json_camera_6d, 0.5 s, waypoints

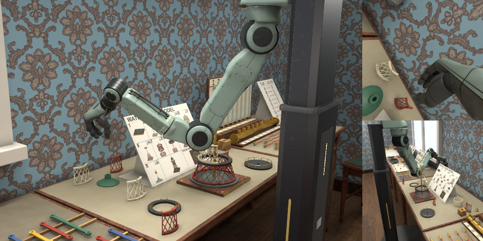R -319 57 1545, 14 76 64, -90 -17 40, 24, tips 19 34 149, 30 78 150, 8 78 150, -14 49 80. Base. Camera 1348, 1 -98 -22
{"arm": {"position": [-0.319, 0.057, 1.545], "rotation": [-0.415, 0.629, -0.658, -0.899, -0.173, 0.402], "gripper": 0.024, "thumb": [0.019, 0.034, 0.149], "index": [0.030, 0.078, 0.150], "middle": [0.008, 0.078, 0.150], "ring": [-0.014, 0.049, 0.080]}, "base": [0.000, 0.000, 0.000]}

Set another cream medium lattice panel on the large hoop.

{"arm": {"position": [-0.394, 0.164, 1.521], "rotation": [-0.272, 0.873, -0.404, -0.919, -0.111, 0.379], "gripper": 0.024, "thumb": [0.019, 0.034, 0.149], "index": [0.030, 0.078, 0.150], "middle": [0.008, 0.078, 0.150], "ring": [-0.013, 0.048, 0.079]}, "base": [0.000, 0.000, 0.000]}
